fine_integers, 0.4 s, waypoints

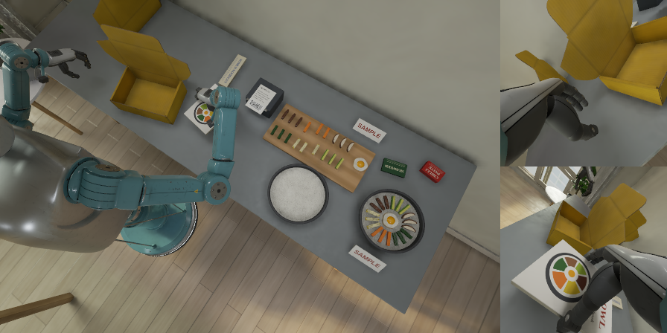R 465 -319 135, 2 3 -100, 44 90 3, 96, tips 15 -22 118, 21 114 120, 4 113 123. L 464 236 148, 5 -2 -100, -93 37 -5, 42, tips 15 -19 124, 21 -75 125, 4 -76 125. Base. Camera 63 -655 1066, 24 12 -96, 31 -95 -5
46518,-31858,13520,7082,30455,503,9600,1516,-2184,11773,2135,11361,11988,430,11348,12259,46400,23644,14798,-17405,25765,-697,4209,1451,-1857,12408,2109,-7549,12510,402,-7583,12483,0,0,0

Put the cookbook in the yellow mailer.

46526,-28696,14520,11370,29068,531,9600,1388,-970,12177,2113,10417,12333,431,10564,12517,46374,23673,14800,-17325,25813,-691,4308,1449,-1894,12483,2104,-7615,12505,403,-7581,12478,-13,-68,0
